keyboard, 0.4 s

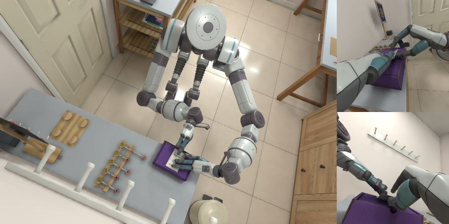R 211 1176 269, -34 48 -81, -41 -85 -33, 5, tips 22 40 153, 24 77 155, 9 54 93. L 306 1239 217, -11 94 31, 99 10 5, 38, tips 72 -128 91, 37 -177 120, 8 -195 119. Base. Camera 1285, 11 91 40, 99 -12 0

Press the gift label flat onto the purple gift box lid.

R> s1 L> x16 middle -1 6 5
